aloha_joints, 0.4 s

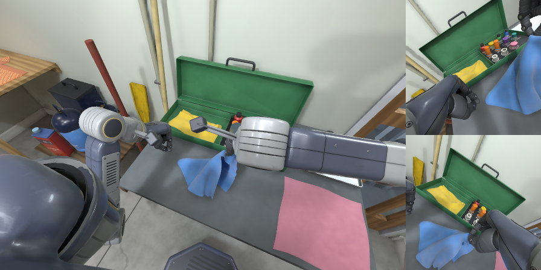R joints 8 92 -80 115 57 -97 100, 380 63 194, -2 15 -99, 100 9 0, 0, tips 16 45 123, 16 60 124, 7 44 64, -10 42 58, -22 41 52. L joints 73 23 -45 132 45 -109 2, 363 263 126, -2 -16 -99, -100 9 0, 0, tips 10 -45 121, 21 -48 125, 7 -43 68, -10 -41 61, -22 -40 55. Torso joints 612. Base. Head 22 50. Camera 104 30 588, 59 24 -77, 38 -93 0
[1.282, 0.409, -0.784, 2.311, 0.777, -1.908, 0.034, 0.00, 0.010, -0.045, 0.121, 0.021, -0.048, 0.125, 0.007, -0.043, 0.068, -0.010, -0.041, 0.061, -0.022, -0.040, 0.055, 0.146, 1.598, -1.404, 2.003, 1.000, -1.684, 1.745, 0.00, 0.016, 0.045, 0.123, 0.016, 0.060, 0.124, 0.007, 0.044, 0.064, -0.010, 0.042, 0.058, -0.022, 0.041, 0.052, 0.612, 0.000, 0.000, 0.000, 0.385, 0.872]

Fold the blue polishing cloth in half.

[1.280, 0.414, -0.782, 2.312, 0.781, -1.910, 0.039, 0.00, 0.012, -0.045, 0.121, 0.021, -0.050, 0.126, 0.007, -0.043, 0.068, -0.010, -0.041, 0.061, -0.021, -0.040, 0.055, 0.210, 1.658, -1.295, 1.984, 1.098, -1.710, 1.654, 0.00, 0.016, 0.047, 0.122, 0.016, 0.056, 0.123, 0.006, 0.044, 0.065, -0.010, 0.042, 0.058, -0.021, 0.041, 0.052, 0.610, 0.000, 0.000, 0.000, 0.385, 0.872]
